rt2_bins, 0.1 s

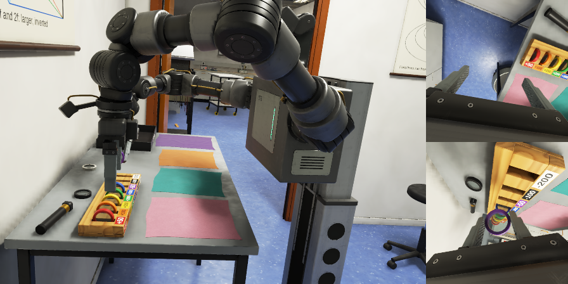R 591 -98 118, 11 69 -72, -90 -23 -36, 51. L 560 327 213, 0 0 -100, 0 -100 0, 110. Base. Camera 499 1008 464, -19 -95 -25, -98 18 9

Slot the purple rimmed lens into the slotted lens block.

0 126 130 127 130 139 119 148 128 128 128 128 128 128 0 128 128 128
